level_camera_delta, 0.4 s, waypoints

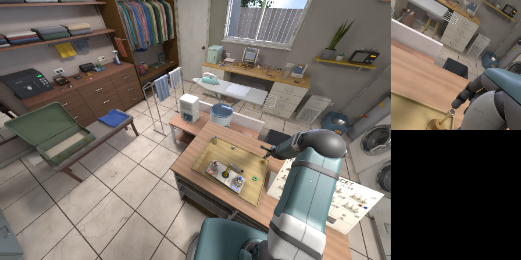R 506 790 521, -14 98 14, 72 0 69, 23, tips 15 20 124, 16 74 125, 6 43 74. Base. Camera 941, 0 71 70, 100 0 0

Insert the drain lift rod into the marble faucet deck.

R536517524501505501499t500499500i500500500m500500499 B500500500
